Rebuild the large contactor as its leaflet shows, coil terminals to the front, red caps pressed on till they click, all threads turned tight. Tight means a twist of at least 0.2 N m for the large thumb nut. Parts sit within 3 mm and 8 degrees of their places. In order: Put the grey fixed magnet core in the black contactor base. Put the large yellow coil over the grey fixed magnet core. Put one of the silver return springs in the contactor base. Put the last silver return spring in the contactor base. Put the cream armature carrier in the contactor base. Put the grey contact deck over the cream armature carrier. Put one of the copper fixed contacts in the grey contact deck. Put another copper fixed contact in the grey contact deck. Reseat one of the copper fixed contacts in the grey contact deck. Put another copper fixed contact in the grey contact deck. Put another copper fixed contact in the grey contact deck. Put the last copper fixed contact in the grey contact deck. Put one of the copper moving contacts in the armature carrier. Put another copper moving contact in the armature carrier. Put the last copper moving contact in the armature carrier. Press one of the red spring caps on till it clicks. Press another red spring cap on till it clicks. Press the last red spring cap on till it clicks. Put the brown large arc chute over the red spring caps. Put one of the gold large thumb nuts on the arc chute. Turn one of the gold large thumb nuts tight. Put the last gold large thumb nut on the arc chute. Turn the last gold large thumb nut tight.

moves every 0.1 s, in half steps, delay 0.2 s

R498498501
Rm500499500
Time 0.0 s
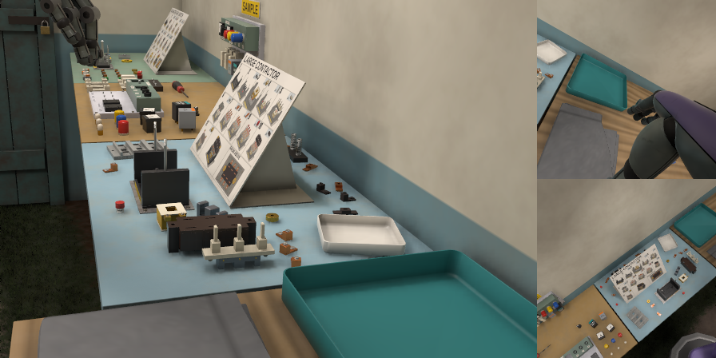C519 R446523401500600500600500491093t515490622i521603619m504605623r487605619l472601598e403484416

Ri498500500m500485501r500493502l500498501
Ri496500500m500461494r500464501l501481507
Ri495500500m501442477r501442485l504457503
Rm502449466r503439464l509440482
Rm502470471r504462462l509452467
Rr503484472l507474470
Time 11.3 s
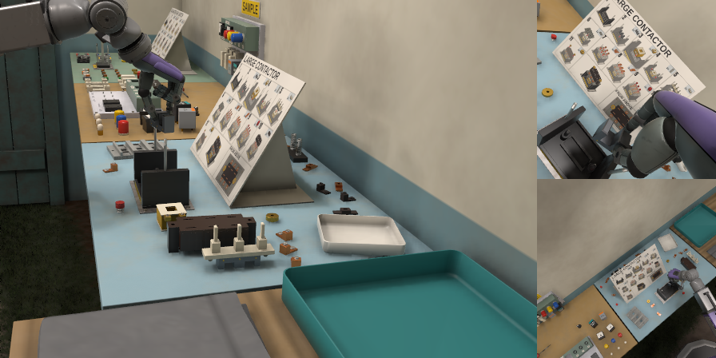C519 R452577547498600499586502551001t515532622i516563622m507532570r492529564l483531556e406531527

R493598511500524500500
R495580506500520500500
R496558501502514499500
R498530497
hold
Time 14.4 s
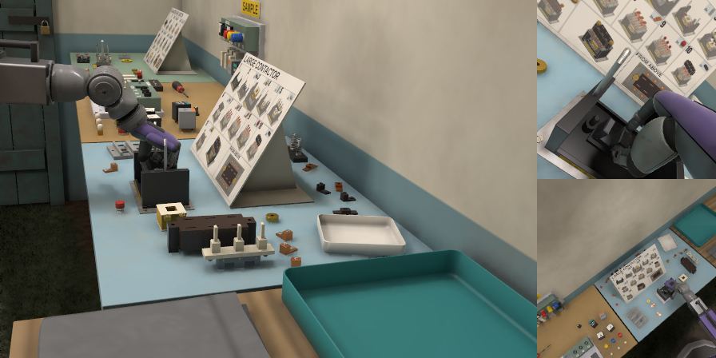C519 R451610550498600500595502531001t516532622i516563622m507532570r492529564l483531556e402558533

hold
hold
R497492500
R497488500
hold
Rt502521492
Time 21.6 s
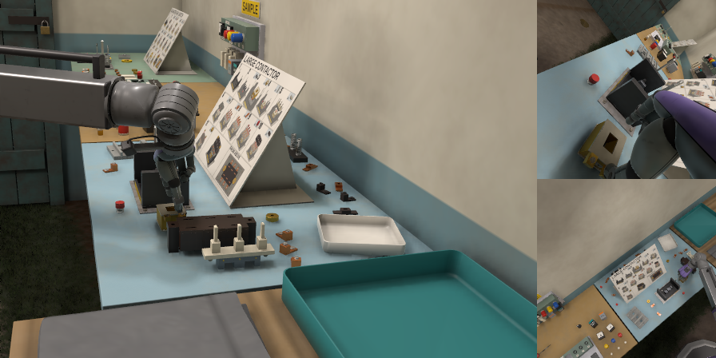C519 R463608514516598506466500594038t515508622i515587623m506536587r491532578l482532570e443557489

R495516494
R496516498
R496516498t500502500i500498500
R497510500t500505500i500495500
R499504498i500496500
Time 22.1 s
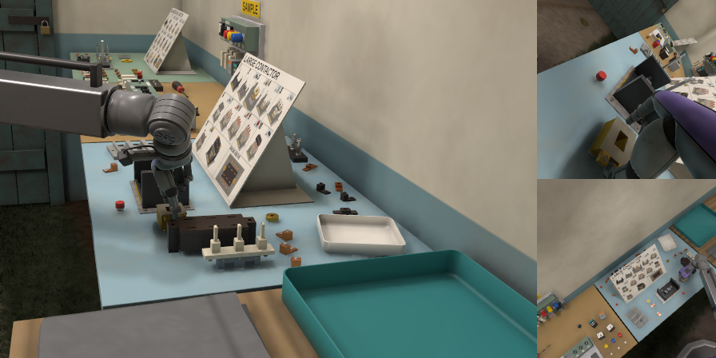C519 R462612512516599506466500594038t515509622i515586623m506536587r491532578l482532570e442561488

Rt500503500i500494500
Ri500493500
Rt500501500i500493500
Rt500503500i499499500
Rt500504500
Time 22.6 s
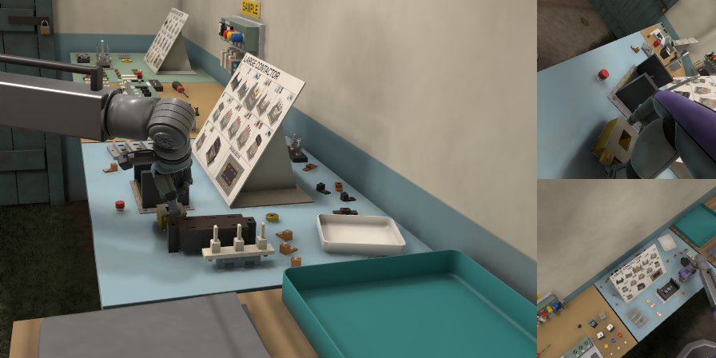C519 R462613512516599506466500594030t515512622i515578623m506536587r491532578l482532570e442561488

Rt500501500i500498500
Rt501507499i501489500m500499498r500499498
Rt501515497i502480498m500498496r500499496l501499497
Rt502522495i503476496m500498496l501499496
Rm500498496r500499496l502499496
Rt501524495i502478496m500498496r500499496l502499496
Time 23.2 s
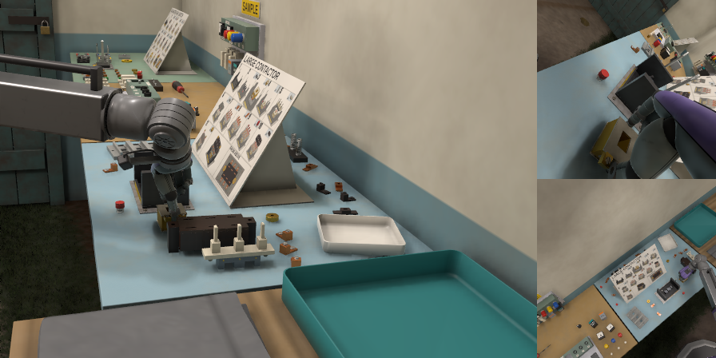C519 R462613512516599506466500594026t515514622i515575623m506535584r491531576l482532567e442561488

Rt502523495m500498496r500499496l501500496
Rm501499496r500499496l501499496
Rm501499496r500499496l501499496
Rm500499496r500499496l500500496
R497486500m500499496r500499496
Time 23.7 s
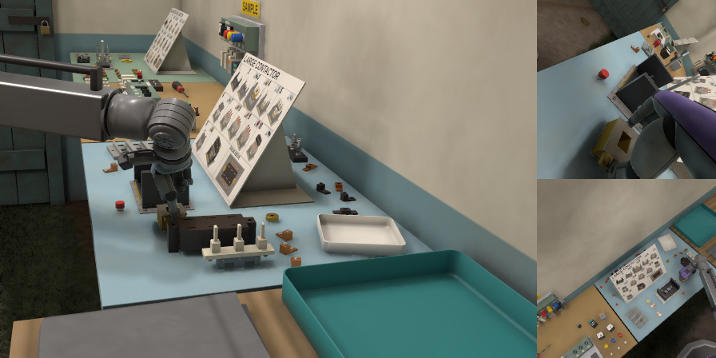C519 R462613512516599506466500594025t515514622i515575623m507532578r492529571l484530561e442561488

R497466500m500499496r500499496
R497452500500506500500t501523495m500500497r500500496l500501499
R497450500498518501500
R498454501498536501500m500501498r500500497
R497456502500554500500
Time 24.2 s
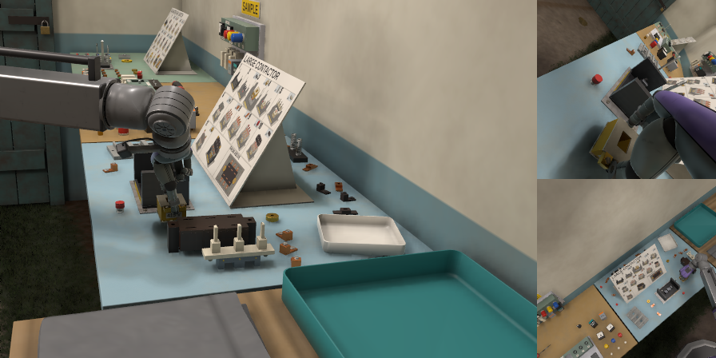C519 R462606512516599504471500596024t515514622i515575623m507532573r492528566l483531557e441555488

R495454506500566500500
R495446509500572500500m500500498r500501498
R495440516500576500500
R495436519500578500500
R491428527500578500500
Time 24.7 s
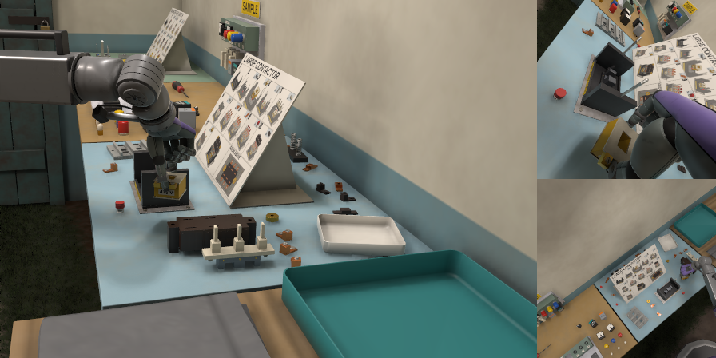C519 R462594514515599495525501597025t515514622i515575623m507532570r492529565l483532556e426545492

R490422536500578500500
R486418544500576500500
R485416552500570500500
R482432568500562500500
R475462585500556500500
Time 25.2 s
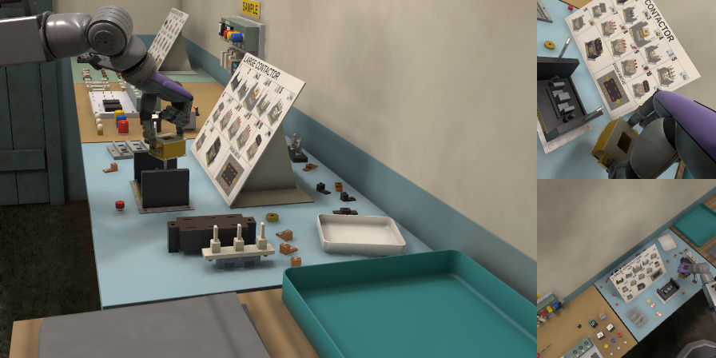C519 R459576523508599487579502561024t515514622i515575623m507532569r492529564l483532557e411530510

R473492592500544500500
R475510588500530500500
R482534568502516499500
R484568545
R489594531500502500500
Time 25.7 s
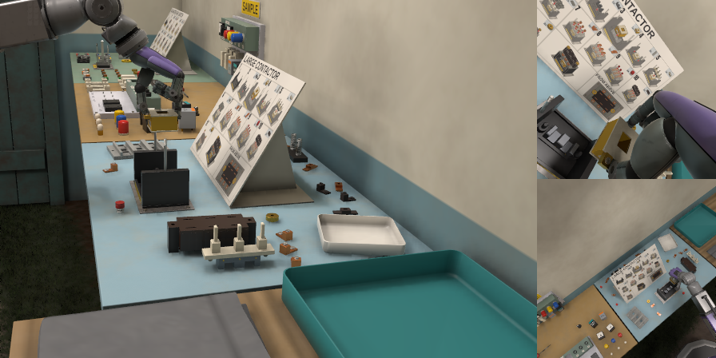C519 R454573542503599486595502533024t515514622i515575623m507532569r492529564l483532557e404527530

R489604529
R491594527
R491576517
R495546506
R497520500
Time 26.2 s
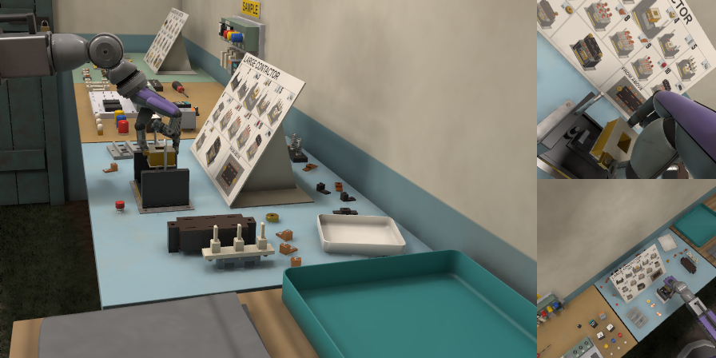C519 R452598550503599485595502531024t515514622i515575623m507532569r492529564l483532557e401548540

Rt500523495
hold
hold
hold
hold
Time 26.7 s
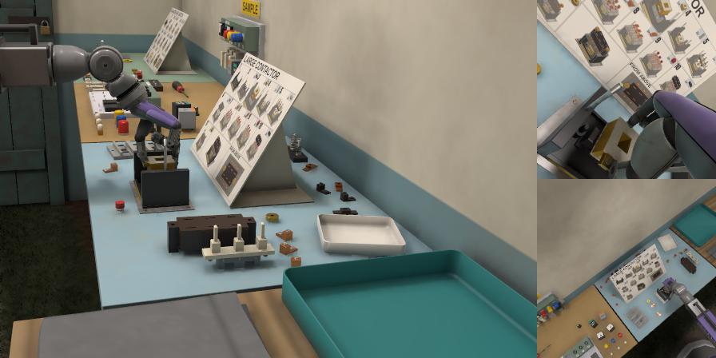C519 R452601551503599486595502531024t514514622i515575623m507532569r492529564l483532557e400551540

R499498498502502499500
R499502498502504499500
R499504498
R499506498
R499506498
R499508498
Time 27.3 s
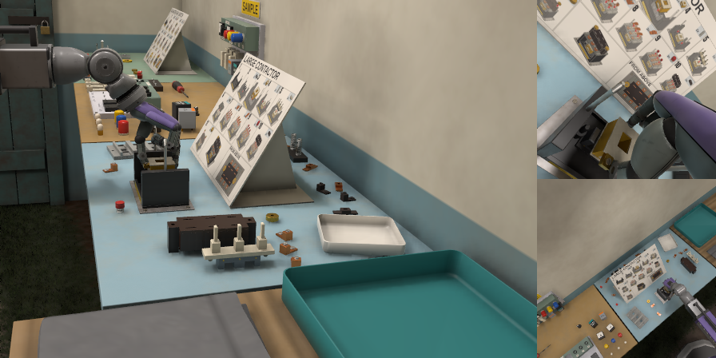C519 R452602551503599486596501529024t514514622i515575623m507532569r492529564l483532557e400552540

R499508498
R499508498
R499508498
R499508498
R499508498
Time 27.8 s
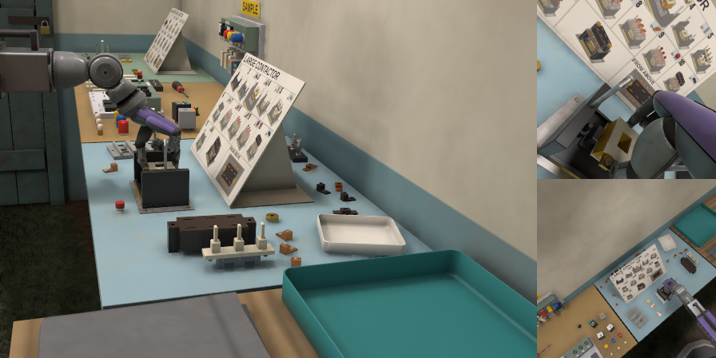C519 R452604551503599486596501529024t513514622i515575623m507532569r492529564l483532557e400554540

R499506498t503523495
R499506498
R499506498
R499504498
hold
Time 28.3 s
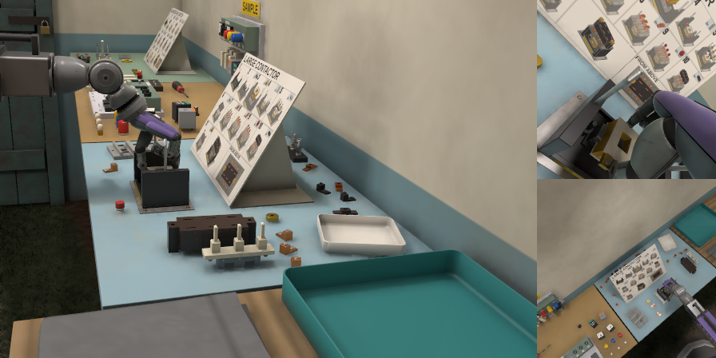C519 R452607551503599486596501529024t514514622i515575623m507532569r492529564l483532557e400556540

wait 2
R499498498t501512498i501489499r500500499
Rt500499500i500499500r500499500l500500499
Ri500501500r499500500l499500500
Rr500501500l500500501
Rt500499500i500501500r500501500l500500501
Rl501500500
Rt500495499i500505500m500500501l501500501
Rt500493499i500509500m500501508r500500503l500499505
Rt501493499m500501511r499502506l500500509
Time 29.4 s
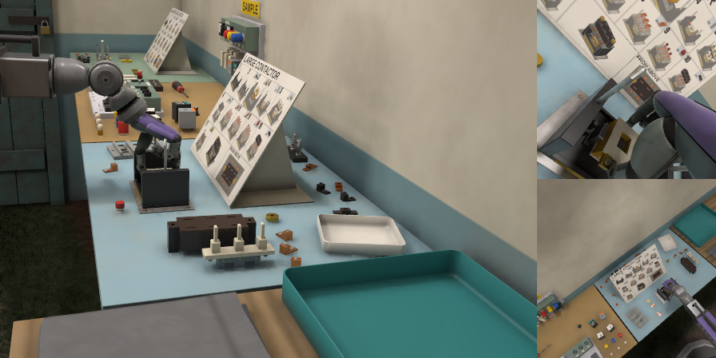C519 R452608551503599486596501529028t514511622i515577623m507532569r492529565l482531557e400556540

Rm499502511r499501506l500499508
R498498497t501500500m499503509r499501505l500501507
R495498496t500502501m499503506r500501503
R493498498m500501503r500501503l500502504
Rt500502500m500501502r500500502l500501502
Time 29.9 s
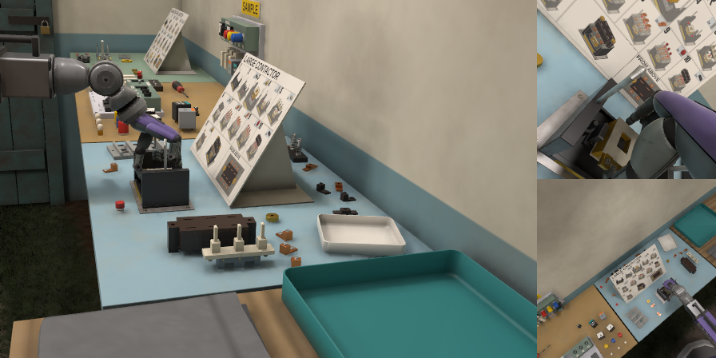C519 R452608551503599486596501529041t515505621i515586623m506535583r491531574l482531566e400556540

Rt500502500m500501502r500500502l500501502
Rt500502500l500501502
Rr500500501
R499494498r500500501
R500472497
R498446497
R485416494
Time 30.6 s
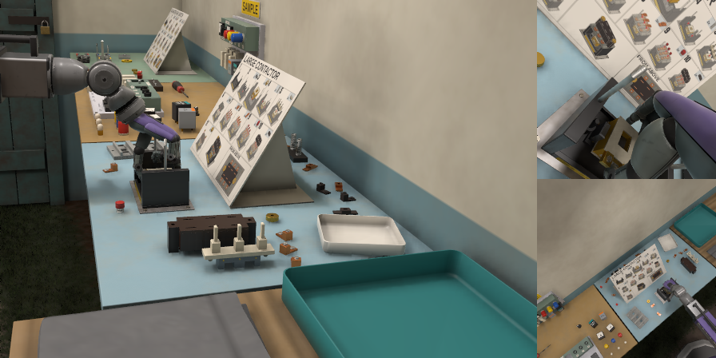C519 R451608551503599486596501529039t515508622i515586623m506536587r491531578l482533569e400556540

R467396490
R453386488
R447388488
R453402488
R464424490
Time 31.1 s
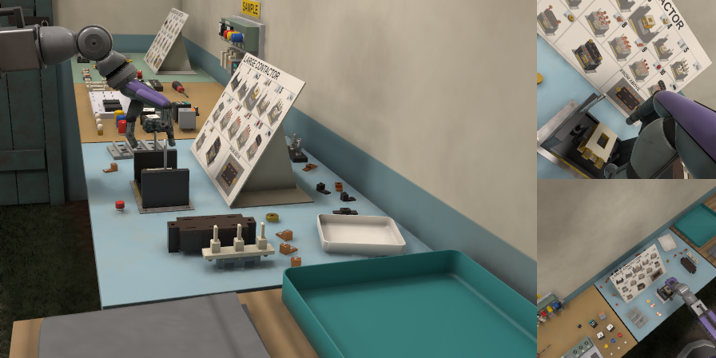C519 R445585549504599486596501529038t515508622i515586623m506536587r491531578l482533570e392536538

R479454493
hold
hold
hold
hold
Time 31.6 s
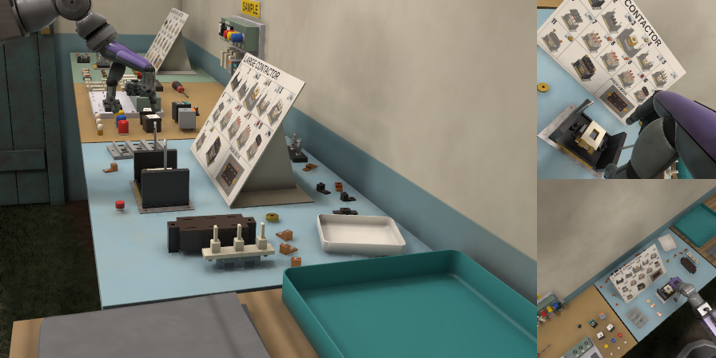C519 R439572548503599486596501529038t515508622i515586623m506536587r491531578l482533570e388527537

hold
R499498498 B501505500
B503514500
B505525500
B506535500
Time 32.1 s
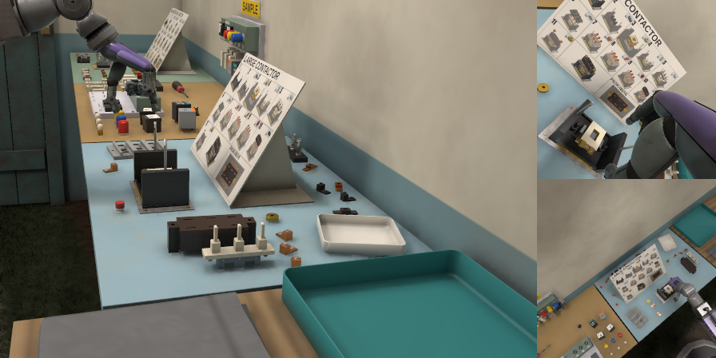C519 R439572550503599486596501529038t515508622i515586623m506536587r491531578l482533570e389527540

B508543500
B510550500
B511557501
B512562501
B512565500
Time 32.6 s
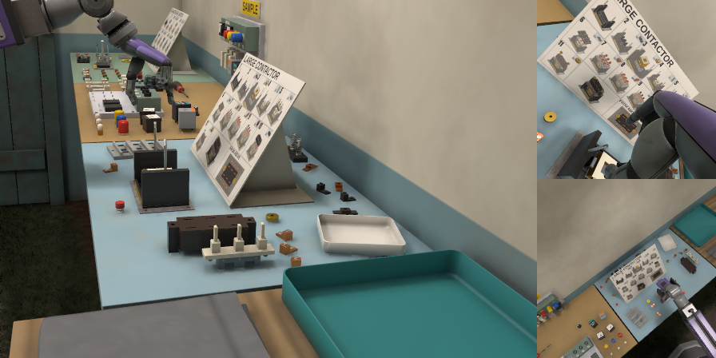C519 R446572574503599486596501529038t515508622i515586623m506536587r491531578l482533570e396527564

B513567500
B513566500
B512564500
B511562500
B511557501
